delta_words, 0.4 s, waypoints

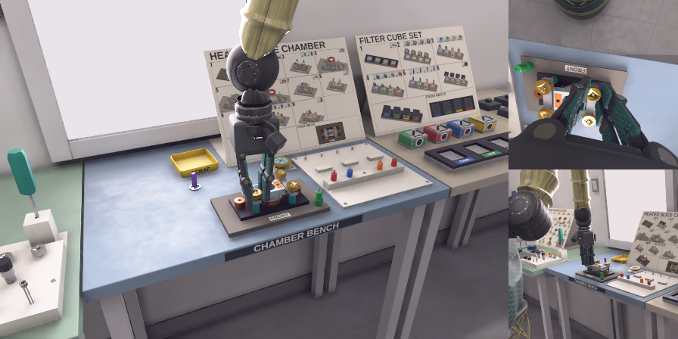R -6 372 603, 0 100 -1, -97 0 -23, 20. Base. Camera 440, -1 48 88, 100 2 0

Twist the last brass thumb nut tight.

R left 1 up 2 near 1 cw 55 close 20
